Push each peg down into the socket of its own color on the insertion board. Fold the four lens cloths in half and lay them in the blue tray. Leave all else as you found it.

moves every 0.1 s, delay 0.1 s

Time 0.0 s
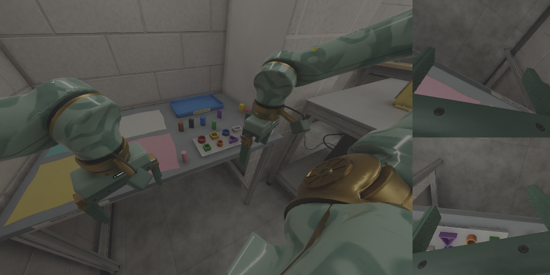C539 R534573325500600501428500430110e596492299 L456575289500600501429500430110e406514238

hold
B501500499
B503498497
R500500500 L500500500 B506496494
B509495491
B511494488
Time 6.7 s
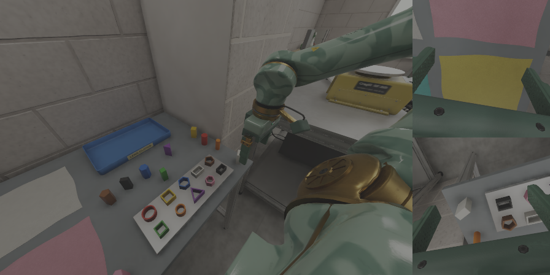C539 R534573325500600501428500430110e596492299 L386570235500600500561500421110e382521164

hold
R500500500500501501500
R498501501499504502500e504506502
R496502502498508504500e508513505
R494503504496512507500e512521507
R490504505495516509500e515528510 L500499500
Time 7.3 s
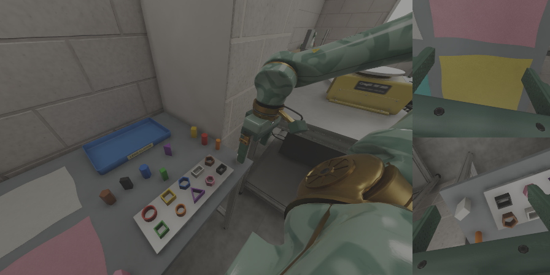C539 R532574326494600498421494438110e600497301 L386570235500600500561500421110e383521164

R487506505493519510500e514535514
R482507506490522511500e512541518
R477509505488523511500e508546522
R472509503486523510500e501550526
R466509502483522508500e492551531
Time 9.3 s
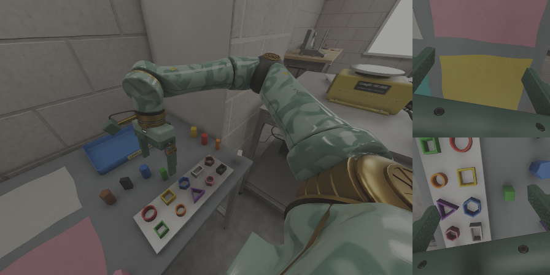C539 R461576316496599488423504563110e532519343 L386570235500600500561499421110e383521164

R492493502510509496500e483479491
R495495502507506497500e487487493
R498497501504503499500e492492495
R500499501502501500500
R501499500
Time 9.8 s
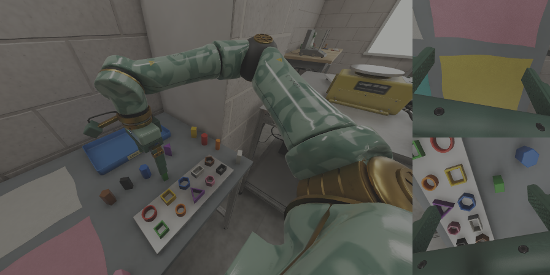C539 R458574317500600500430500571110e527513340 L386570235500600500561500421110e383521164

hold
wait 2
R500501500500500500460
R500506503500500500460
R500513507500501500460
R500522511500502500470
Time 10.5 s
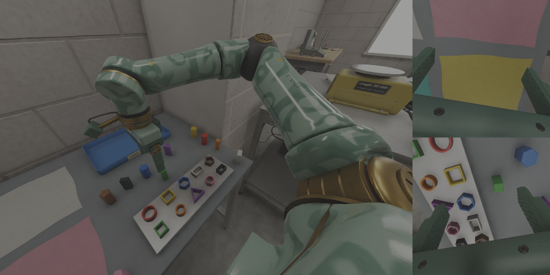C539 R458575318500600500430500571062e527514340 L386570235500600500561500421110e383521164

R499528514500503500500
R499531516500504500500
R500529515500503500500
R500522511500502500500
R500514507
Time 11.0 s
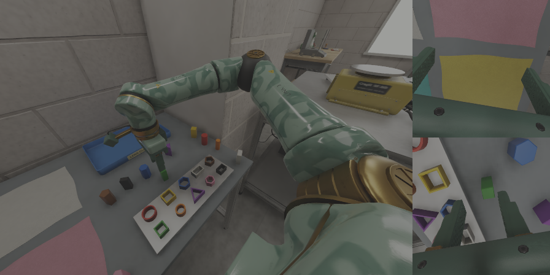C539 R457590326501600500433501575041e526523342 L386570235500600500561500421110e383521164

R500506503501501500500
hold
hold
hold
hold
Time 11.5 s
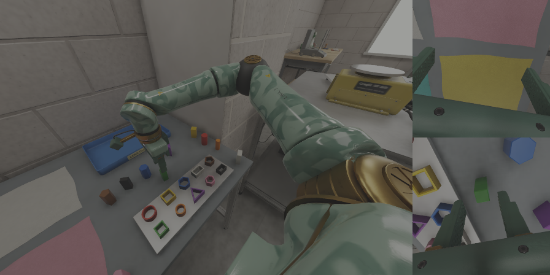C539 R457593327501600500434500575041e526523342 L386570235500600500561500421110e383521164

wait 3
R501510500
R502522500500501501500
R502528501
R502525501499501501500
R502515500
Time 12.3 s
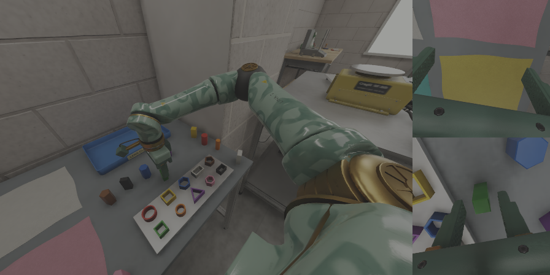C539 R458602327500600500435500576041e526528343 L386570235500600500561500421110e383521164

R501505500
hold
hold
R500499499500500500460
R500499499500500500460
R500499500500500500479
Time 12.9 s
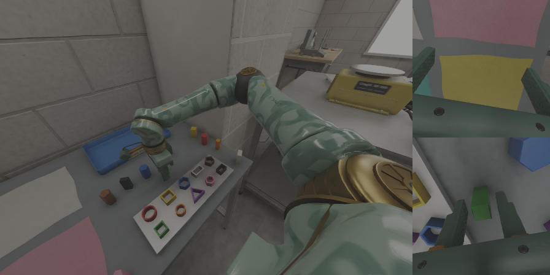C539 R458604327500600499435500576018e526530344 L386570235500600500561500421110e383521164

R501500500
hold
hold
R500490500
R500480500
R500471500
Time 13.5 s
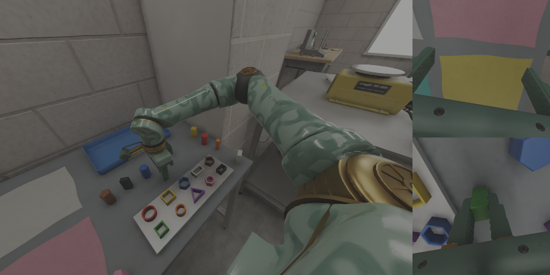C539 R458602327499600499435500576018e527528343 L386570235500600500561500421110e383521164

R501466499
R501462497
R502463492
R503472483501499499500
R505482474500497499500
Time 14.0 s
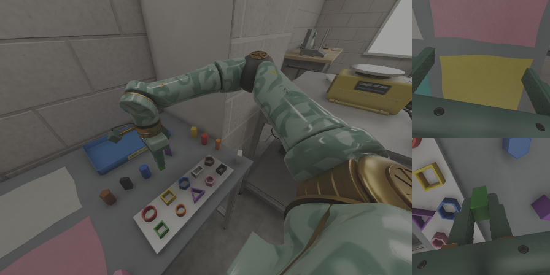C539 R458584325499600499435500576018e528519342 L386570235500600500561500421110e383521164

R507491465500496500500
R508497459500497500500
R509499457500497500500
R509500456499496500500
R509500456499496500500
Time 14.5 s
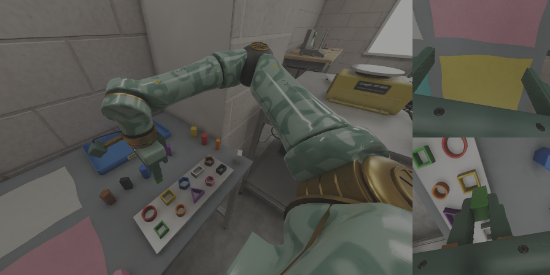C539 R461581308500600501431499573018e525517341 L386570235500600500561500421110e383521164

R509500457499496500500
R508502459499497500500
R507506463500497500500
R505514476
R502520488499499500500
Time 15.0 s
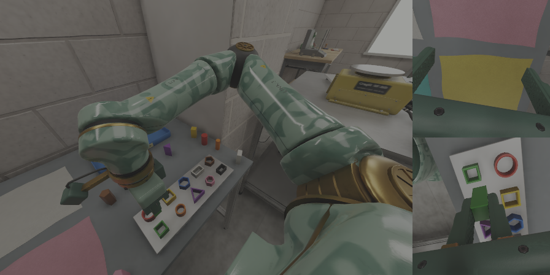C539 R466582286500600500427499568018e515517337 L386570235500600500561500421110e383521164

R501520496
R501516499
R500509499
hold
hold
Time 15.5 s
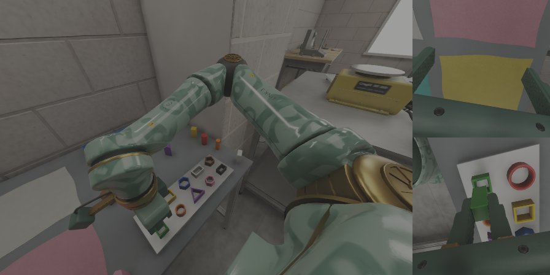C539 R466591283500600499426500567018e512522338 L386570235500600500561500421110e383521164

hold
R501500501
R501503501
R500505500
R499505500
R500505500
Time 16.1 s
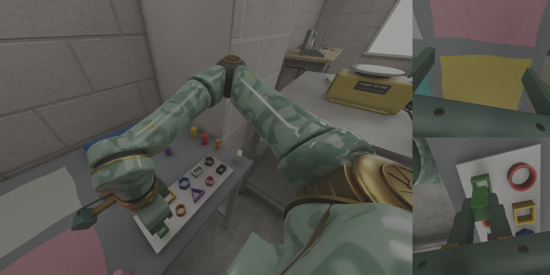C539 R466593283500600499426500567018e512523338 L386570235500600500561500421110e383521164

R500505500
R501505500
R501505500
R501505500
R500505500
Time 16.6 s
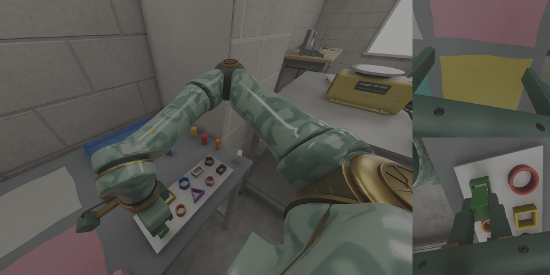C539 R466595283500600499426500567018e511525338 L386570235500600500561500421110e383521164

R500505500
R500505500
R500506500
R500506499
R501505500
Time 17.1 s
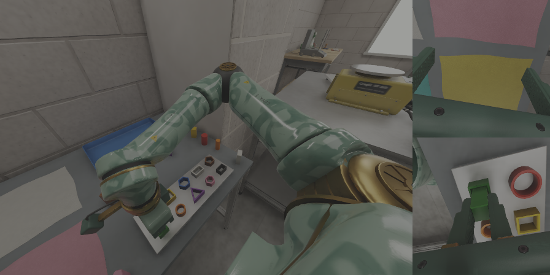C539 R466598283500600499426500567018e511527338 L386570235500600500561500421110e383521164

R501505500
R501505500
R500504500
R500503500
hold
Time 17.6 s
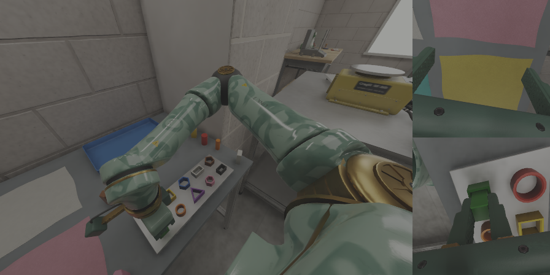C539 R466601283500600499426500567018e510528338 L386570235500600500561500421110e383521164

R500500500
hold
hold
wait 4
R500502500
R500504500
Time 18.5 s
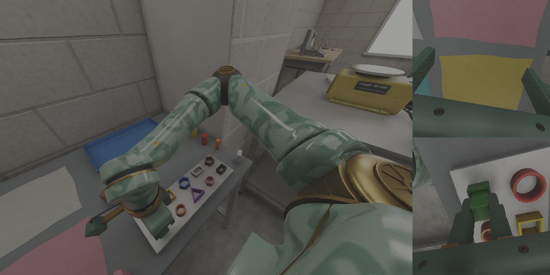C539 R466601283500600499426500567018e510528338 L386570235500600500561500421110e383521164

R500505500
R500506500
R500507500
hold
hold
R500506500
hold
hold
R500507500
hold
hold
R500506500
R500505500
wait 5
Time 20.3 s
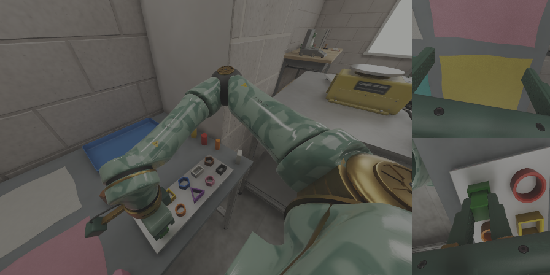C539 R466601283499600500426500567018e510528338 L386570235500600500561500421110e382521164

R500503500
R500501500
R500500500
R500499500
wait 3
R500499500500500500517
hold
hold
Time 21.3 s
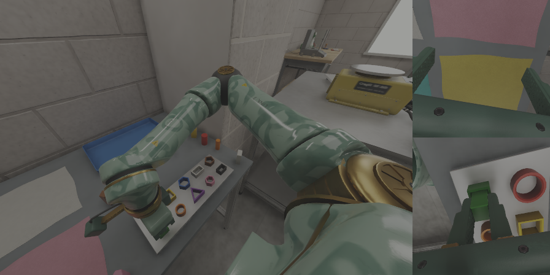C539 R466601283500600499426500567035e510528338 L386570235500600500561500421110e383521164

hold
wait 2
R501491500500499500508
R501482499
R500474498
R497471496500499500500
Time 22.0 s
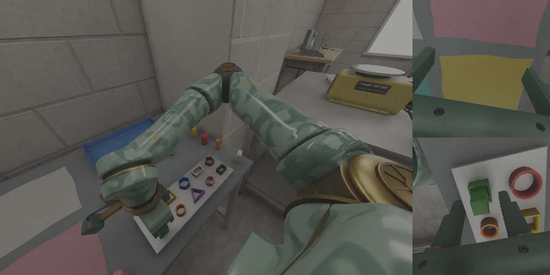C539 R466597283500600499425500567043e511526338 L386570235500600500561500421110e383521164

R492475489501495500500
R487483480501491500500
R482492471500487500500
R479499466500484500500
R477501465500483500500
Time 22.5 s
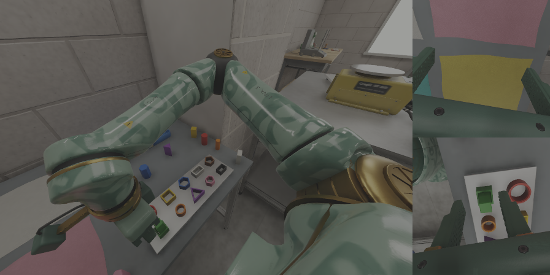C539 R461587275500600500418500557043e504519332 L386570235500600500561500421110e383521164

R478502466500484500500
R483506472500488501500
R489511481500492501500
R495513491499495500500
R498513497499498500500
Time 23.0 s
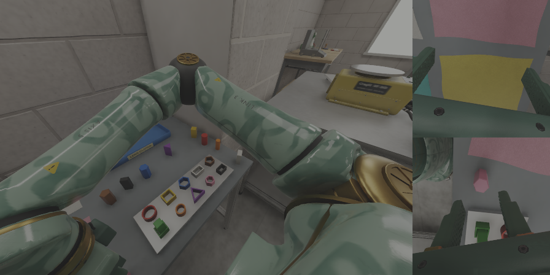C539 R451589260500600501406500535043e488520320 L386570235500600500561500421110e383521164

R500508500
R501503500
hold
hold
R500511500
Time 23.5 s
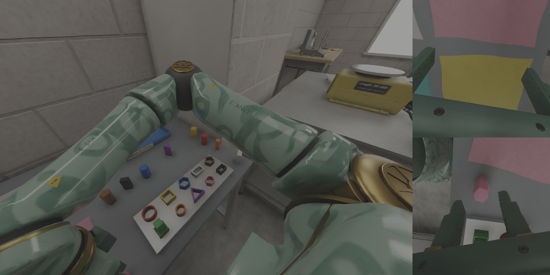C539 R450593259500600500406500534043e487522320 L386570235500600500561500421110e383521164

R500522499500499500500
R500527499
R501525500500499501500
R501516500500499501500
hold
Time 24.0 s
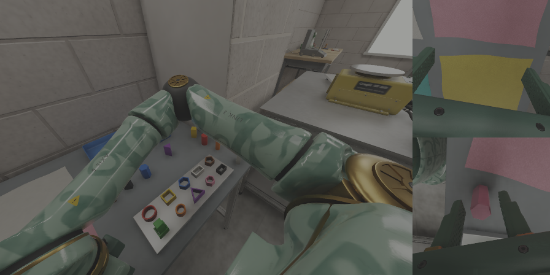C539 R450604259500600500405500532043e485528319 L386570235500600500561500421110e383521164

hold
hold
R501499500500500500460
R501499500500500500460
R500499500500500500465
hold
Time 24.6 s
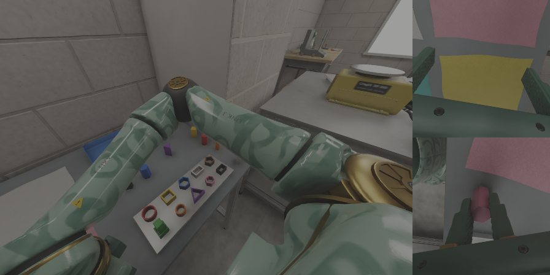C539 R450605259500600500405500532020e485529319 L386570235500600500561500421110e383521164

hold
hold
R501490500
R500480500
R500469500
R501463500
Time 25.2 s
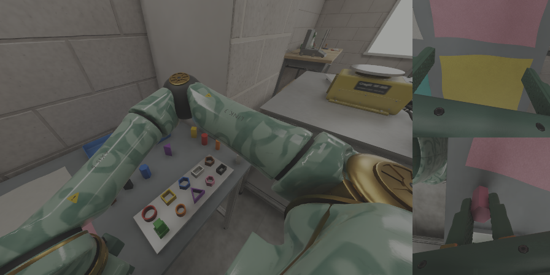C539 R450599259499600500405500532020e486524320 L386570235500600500561500421110e383521164

R503462502500501500500
R507464507
R513474516500503499500
R520484524500505499500
R526493531500506500500
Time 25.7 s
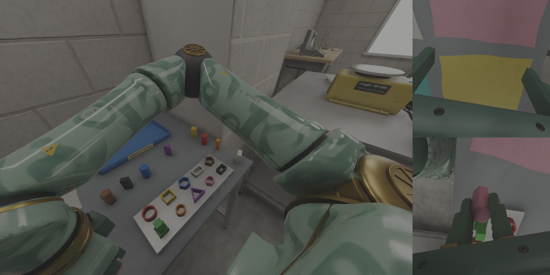C539 R454582264500600500406500535020e495515325 L386570235500600500561500421110e383521164

R529498534500506500500
R530500536500507499500
R530500536501507499500
R529500536501507500500
R530500536501507500500
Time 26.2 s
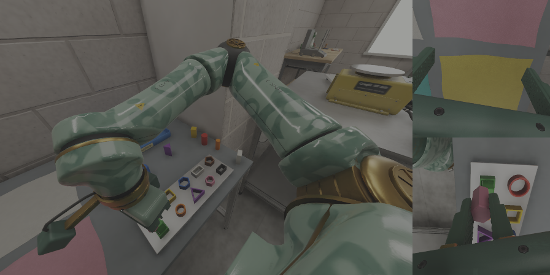C539 R467581281499600500411500545020e513515336 L386570235500600500561500421110e383521164

R530500536500507499500
R530500536500507499500
R530500536500507499500
R530500536501507499500
R530500536501507499500
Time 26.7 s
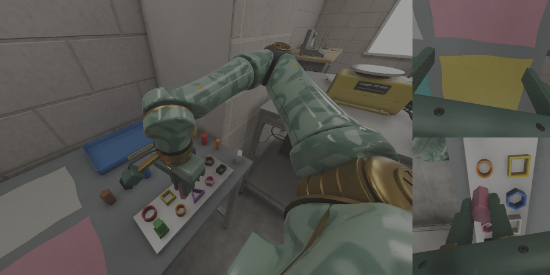C539 R485581302499600499418500557020e547518343 L386570235500600500561500421110e383521164

R530500536501507500500
R529502535501507500500
R526506532501507499500
R517514522
R509521511501502499500
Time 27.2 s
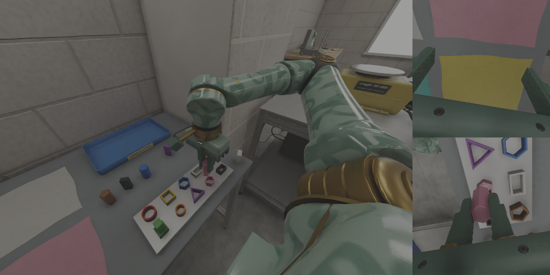C539 R499583319499600500426500567020e569525340 L386570235500600500561500421110e382521164

R503522504
R501517500
R500509499
hold
hold
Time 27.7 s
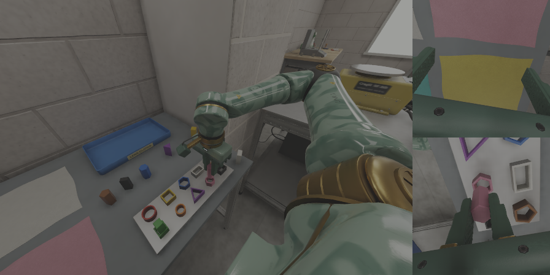C539 R500591321500600500426500567020e569528340 L386570235500600500561500421110e383521164

hold
R500501500
R500503501
R500504501
R500505500499500501500
R500505500
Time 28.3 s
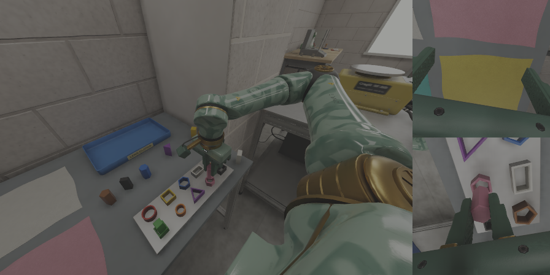C539 R500593321500600500426500567020e570529341 L386570235500600500561500421110e383521164

R501505500
R500505500
R500505499
R500505499
R501506500
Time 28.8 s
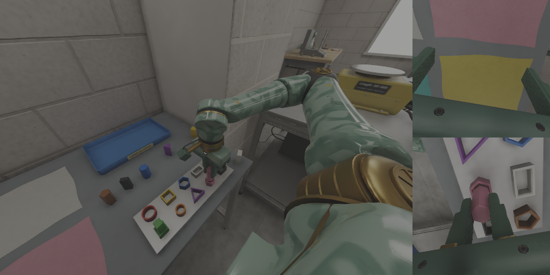C539 R500596321499600500426500567020e569530341 L386570235500600500561500421110e383521164

R501506500
R500505500
R500505499
R500505499
R500505500
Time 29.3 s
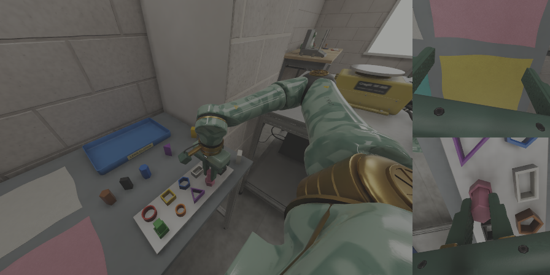C539 R500599321499600500426500567020e569531341 L386570235500600500561500421110e383521164

R500505500
R501505500
R501505499
R500504499
R500505499
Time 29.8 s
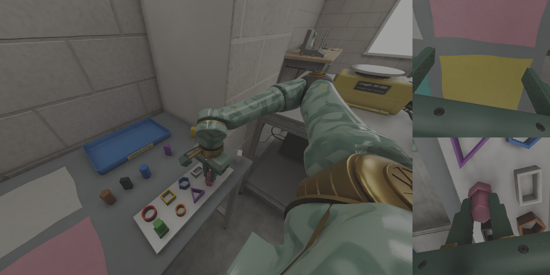C539 R500601321499600500426499567020e569532341 L386570235500600500561500421110e382521164

R500500500500500500500
hold
hold
hold
hold
hold
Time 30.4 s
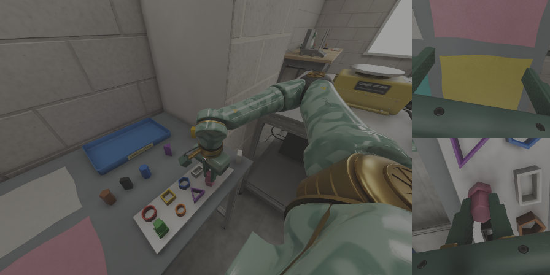C539 R500601321499600500426499567020e569532341 L386570235500600500561500421110e382521164

R500500500500500500517
hold
hold
hold
R501490499500500501503
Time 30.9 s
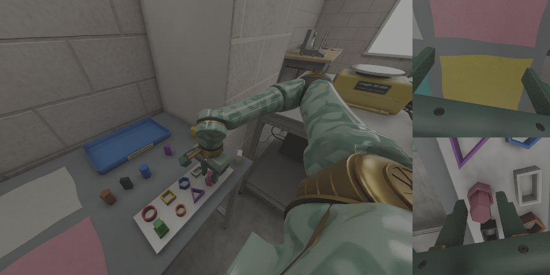C539 R500601321500600500426499567037e568532341 L386570235500600500561500421110e383521164

R501480499
R502471501500499500500
R504469504500498499500
R511474510500495500500
R520483517500492500500
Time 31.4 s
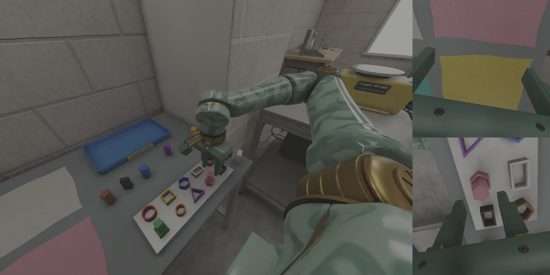C539 R502588323499600500424499564040e574529339 L386570235500600500561500421110e383521164

R529492524500489500500
R533498528500487499500
R535501530500487499500
R535502530500486499500
R535502531500486499500
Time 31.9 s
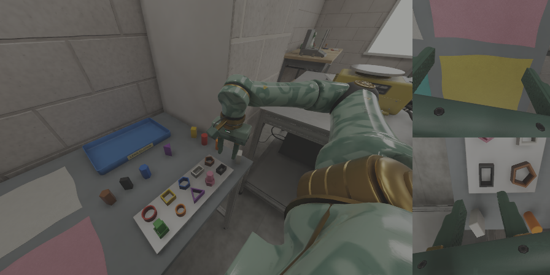C539 R519586337499600499411499546040e592537329 L386570235500600500561500421110e383521164

R534502530500487499500
R528506524501489499500
R521510517501492499500
R511513509501496499500
R504514503
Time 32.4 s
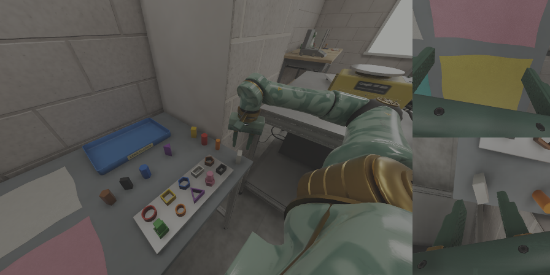C539 R532590348499600499405499530040e599542322 L386570235500600500561500421110e382521164

R501509500
R500503500500500500500
R500500500
hold
R500501499
R500511499
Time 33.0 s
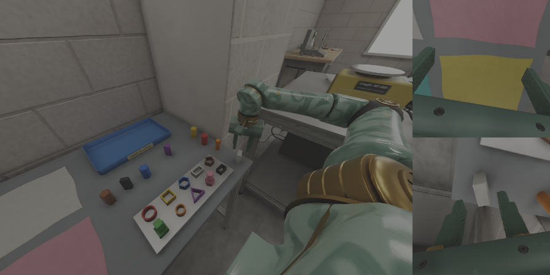C539 R532593348500600499404500530040e599542322 L386570235500600500561500421110e383521164

R501521500
R501527500
R500526500501500500500
R500516499
hold
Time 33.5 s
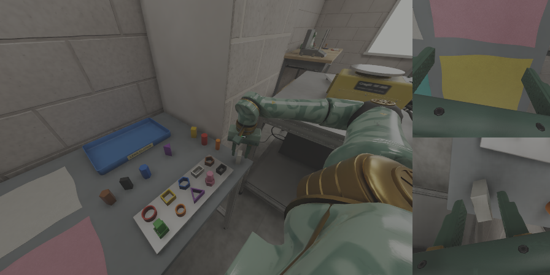C539 R532603349500600500404500530040e599543322 L386570235500600500561500421110e382521164

R501499500500500500500
R501499500
R500500500500500500460
hold
hold
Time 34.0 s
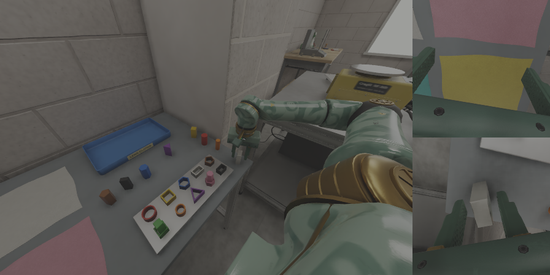C539 R532605349500600500404500530018e599543322 L386570235500600500561500421110e383521164

hold
hold
hold
R500490500e500503498
R500480500e501503499
R500470500
